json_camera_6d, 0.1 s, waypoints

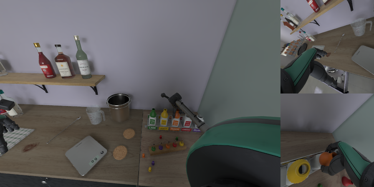R 278 165 766, -1 87 49, 77 -30 56, 45, tips 16 16 124, 24 76 125, 6 76 125, -10 41 57, -21 41 52. L -501 170 382, 0 88 48, 58 39 -71, 96, tips 15 12 123, 21 -106 124, 4 -106 125, -13 -107 122, -28 -104 102. Base. Head -36 29. Camera 656, 0 -87 -48
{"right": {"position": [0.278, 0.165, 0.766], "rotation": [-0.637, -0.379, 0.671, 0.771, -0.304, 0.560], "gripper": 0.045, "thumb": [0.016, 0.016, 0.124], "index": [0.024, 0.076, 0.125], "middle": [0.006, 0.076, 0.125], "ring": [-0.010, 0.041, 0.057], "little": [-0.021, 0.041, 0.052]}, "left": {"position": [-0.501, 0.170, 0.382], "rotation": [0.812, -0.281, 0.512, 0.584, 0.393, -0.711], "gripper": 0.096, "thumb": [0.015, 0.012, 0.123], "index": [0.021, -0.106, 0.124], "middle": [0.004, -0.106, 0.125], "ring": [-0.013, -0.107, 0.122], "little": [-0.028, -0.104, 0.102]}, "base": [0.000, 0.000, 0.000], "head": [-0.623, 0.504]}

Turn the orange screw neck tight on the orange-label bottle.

{"right": {"position": [0.278, 0.166, 0.767], "rotation": [-0.211, -0.468, 0.858, 0.977, -0.100, 0.186], "gripper": 0.031, "thumb": [0.017, 0.030, 0.122], "index": [0.023, 0.069, 0.124], "middle": [0.006, 0.071, 0.124], "ring": [-0.010, 0.042, 0.056], "little": [-0.021, 0.040, 0.053]}, "left": {"position": [-0.502, 0.170, 0.382], "rotation": [0.812, -0.282, 0.511, 0.584, 0.395, -0.710], "gripper": 0.096, "thumb": [0.015, 0.012, 0.123], "index": [0.021, -0.106, 0.124], "middle": [0.004, -0.106, 0.125], "ring": [-0.013, -0.107, 0.122], "little": [-0.028, -0.104, 0.102]}, "base": [0.000, 0.000, 0.001], "head": [-0.606, 0.516]}
